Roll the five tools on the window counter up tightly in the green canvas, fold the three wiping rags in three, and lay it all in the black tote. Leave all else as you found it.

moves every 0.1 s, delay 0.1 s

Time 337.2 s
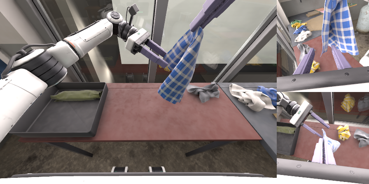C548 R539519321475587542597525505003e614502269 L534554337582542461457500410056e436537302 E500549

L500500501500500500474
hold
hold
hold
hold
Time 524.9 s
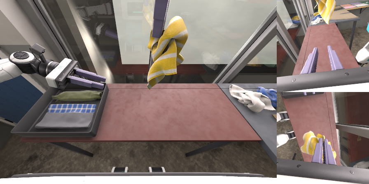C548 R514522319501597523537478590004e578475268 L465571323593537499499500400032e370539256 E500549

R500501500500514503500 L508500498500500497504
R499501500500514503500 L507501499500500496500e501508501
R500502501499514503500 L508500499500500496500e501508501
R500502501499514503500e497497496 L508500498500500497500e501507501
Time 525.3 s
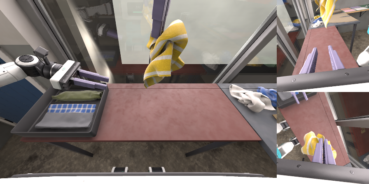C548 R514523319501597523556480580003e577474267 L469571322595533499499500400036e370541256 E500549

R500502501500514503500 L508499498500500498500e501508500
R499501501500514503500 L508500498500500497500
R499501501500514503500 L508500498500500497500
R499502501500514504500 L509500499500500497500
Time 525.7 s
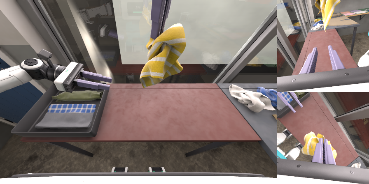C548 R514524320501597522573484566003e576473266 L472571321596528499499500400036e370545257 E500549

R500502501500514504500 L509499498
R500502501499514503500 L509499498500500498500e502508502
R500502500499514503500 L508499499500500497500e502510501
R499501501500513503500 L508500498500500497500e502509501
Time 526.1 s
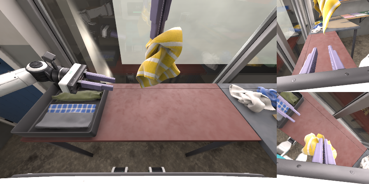C548 R514524320501598522586488549003e575472265 L476570320597525499499500400036e371547257 E500549

R500501501500514503500 L509498498500500497500e502506502
R500502501500514503500 L510499498500500497500e502506502
R499502501500514504500e502503503 L509499499500500497504e502508502
R499501501500514504500 L509499499500500498500e503509502
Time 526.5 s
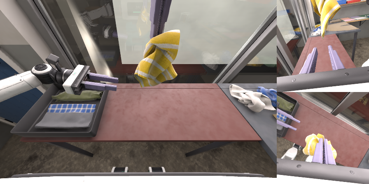C548 R514525321501598521595493530003e574471264 L480570319598520499499500400036e372550258 E500549

R500501501500513503500 L509499499500500498500e503508502
R500501500500508502500 L506499499
hold
hold
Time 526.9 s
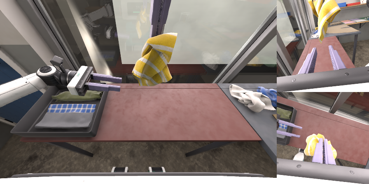C548 R513526321500598521599497513003e575472265 L483569319598518499499500400040e373553259 E500549

hold
hold
hold
hold
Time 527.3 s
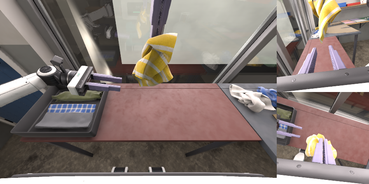C548 R514526321500598521599497513003e575472265 L483569319598518499499500400040e373553259 E500549

hold
hold
hold
hold
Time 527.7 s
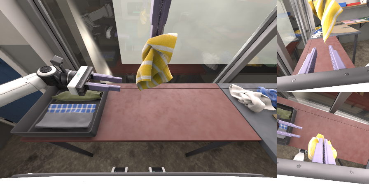C548 R514526321500598521599497513003e575472265 L483569319598518499499500400040e373553259 E500549

hold
hold
hold
hold
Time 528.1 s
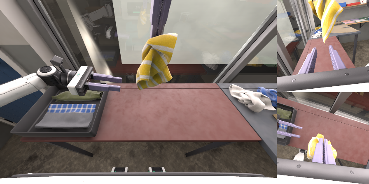C548 R514526321500598521599497513003e575472265 L483569319598518499499500400040e373553259 E500549

hold
hold
hold
hold
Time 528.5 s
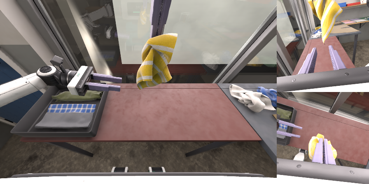C548 R514526321500598521599497513003e575472265 L483569319598518499499500400040e373553259 E500549

hold
hold
hold
hold
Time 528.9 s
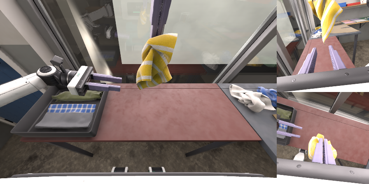C548 R514526321500598521599497513003e575472265 L483569319598518499499500400040e373553259 E500549

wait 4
L511502497500500498495
L521504495500500497491e507517504
L524504496500500497500e509521505
L522504497500499497486e509518505
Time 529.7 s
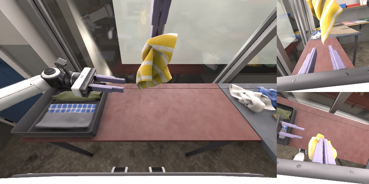C548 R514526321500598521599497513003e575472265 L488570318599515499498500400040e375556260 E500549

L521503497500500497500e510518505
L520503498500500497500e511519505
L520503499e511517506
L520502500e511514507
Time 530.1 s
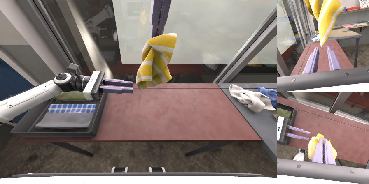C548 R514526321500598521599497513003e575472265 L497572317599511499499500400026e379564262 E500549

L519502500e511510508
L517502500
L513502500
L509501500
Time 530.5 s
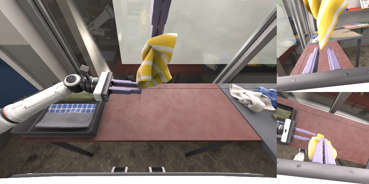C548 R514526321500598521599497513003e575472265 L506573316599510499499500400026e384569266 E500549

hold
hold
L500500500
L500500500500500500474
hold
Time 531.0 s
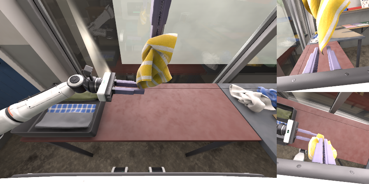C548 R514526321500598521599497513003e575472265 L508573316599510499499500400026e385570267 E500549

hold
hold
hold
hold
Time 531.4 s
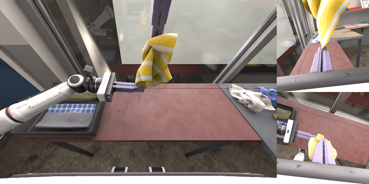C548 R514526321500598521599497513003e575472265 L508573316599510499499500400002e385570267 E500549

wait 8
R504503500499507503500 L490498500500500506500
R508506499498513506500 L480495500500500512500
R509507498497515508500e518506502 L477494500500500514500
R508507498497515508500e520509505 L479494500500500514500
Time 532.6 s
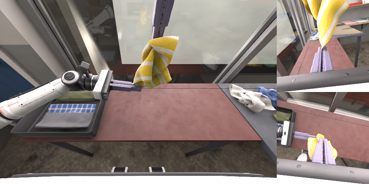C548 R515527321498598520600502503003e577472264 L504572316598519499499500400002e382564267 E500549

R508508499497515507500e519508502 L480493499500500513500
R509509499498515507500 L480492499500501513500
R508510498498515507500 L480492499499501514500
R508510498498515507500 L482492500500500514500
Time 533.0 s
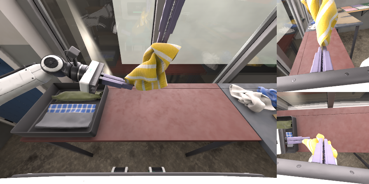C548 R519530320490598518597513480003e586475265 L494569316592539499499500400002e377552266 E500549

R508510498496515507500 L483492500500500514500
R507511498495513508500 L483491500500500514500e501477506
R507513498495512508500e520514504 L484490500500500515500
R508513498495513507500 L484489500500500515500
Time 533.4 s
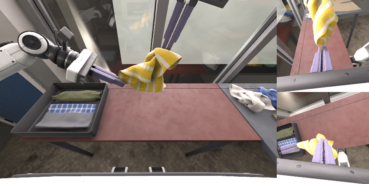C548 R522535319483597515588522459003e593478263 L487565316582557499499500400002e377543268 E500549

R507514498495513507500 L485488500500500515500
R506514498495512507500 L485487500500500515500
R507515498495512507500 L486487500500501515500
R507516497495513507500 L487486500499501514500
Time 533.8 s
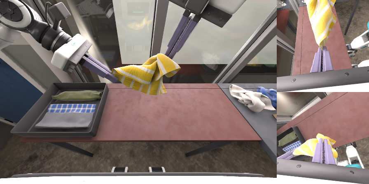C548 R525541318475596512576527441003e601483264 L479560317567575500500501400002e379534272 E500549

R507517497495513507500 L488486500500500514500
R506516497495511507500 L489487499500500514500
R503510498497507504500 L493492500500500509500
R501503500
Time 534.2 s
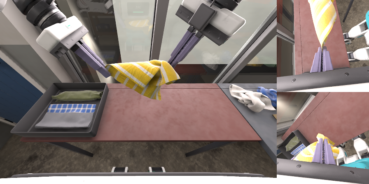C548 R528549317467594511560530426003e608488262 L474554317549587500499500400002e385526277 E500549

L499500500
hold
hold
hold
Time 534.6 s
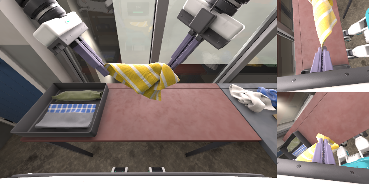C548 R528549317466594511558530424003e609488262 L473553317547588500499500400002e386525278 E500549

hold
hold
hold
hold
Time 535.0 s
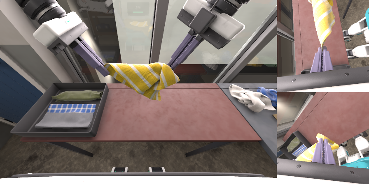C548 R528549317466594511558530425003e609488262 L473553317547588500499500400002e386525278 E500549

hold
hold
hold
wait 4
R500506501501497503500 L505488502502500505500
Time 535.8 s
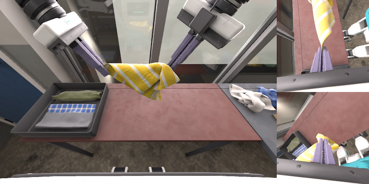C548 R528549317466594511559530425003e609488262 L473553317547588500499500400002e386525278 E500549

R500511502502494505500 L509476505504499510500
R501513502503493506500 L513471507504499513500
R500513501503493505500 L512473506504499513500e531466513
R500513502503493505500 L511475505505499512500
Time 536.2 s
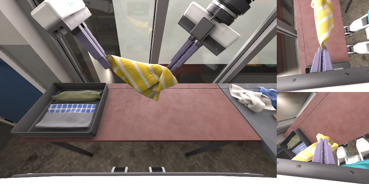C548 R528553318460591511562535430003e612493262 L477545318536593504499504400002e394516283 E500549

R500513502504493505500 L512476504505499511500
R499513502504493505500 L514478503505498510500
R497513502504494505500 L514479503505498510500e530470500
R494514502504494505500 L514480503505499509500e529467494
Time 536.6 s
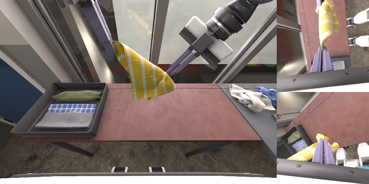C548 R528559319452587511566544439003e617499262 L482534320519598511500511401002e408503287 E500549

R493514501504493505500 L515481502505500509500e529468491
R491514501504493504500 L515482501505499509500e530470490
R491512502504494504500 L515483501505499508500e529474489
R494508501 L509490501e518485492
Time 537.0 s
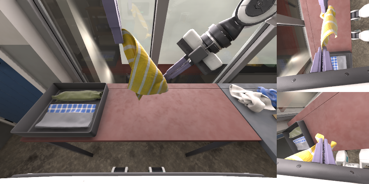C548 R525565319445583511568552449003e619505264 L489526321504598518499518402002e422489283 E500549

L503496500501500501500
R500502500500499499500
R501501500
hold
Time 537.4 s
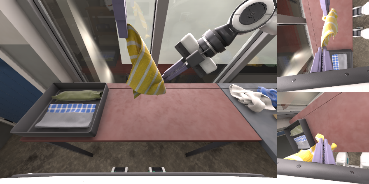C548 R523566320442581511568555452003e620506264 L491523321500598521499521402002e427485281 E500549

hold
hold
hold
R501502500500500499512
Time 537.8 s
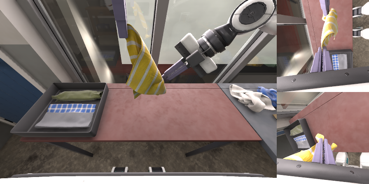C548 R523566320442581510569555452003e620506265 L491523321500598521499521402002e426485281 E500549

hold
hold
hold
R500499500500500500515 L500500500
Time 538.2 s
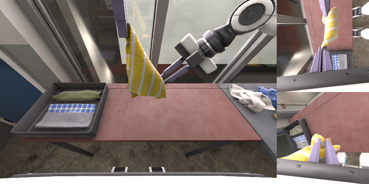C548 R524567320443581510569555452015e620507265 L491523321500598521499521402002e426485281 E500549

hold
hold
hold
hold
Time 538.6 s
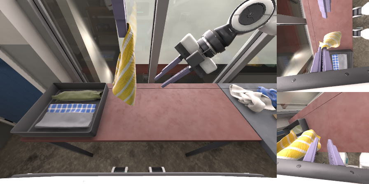C548 R524567320443581510569555453030e620506265 L491523321500598521499521402002e426485281 E500549

R501499500
R504497500501498500500
R510496501505494502500
R516495501508490504500
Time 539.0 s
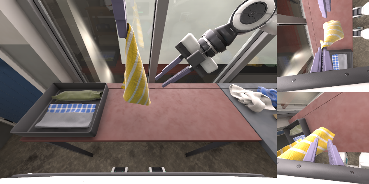C548 R524566320443581510569555454030e620507264 L491523321500598521499521402002e426485281 E500549

R522494502509488504500
R524494502508487504500
R521496502508487504500
R517498502509488503500
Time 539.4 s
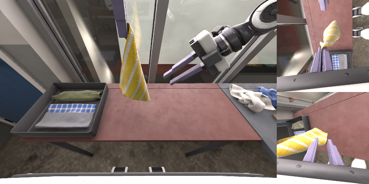C548 R533563320436576510572564473030e627514258 L491523321500598521499521402002e426485281 E500549

R511499501511488503500
R507501501511489503500
R505502501511489502500
R505503501512489502500
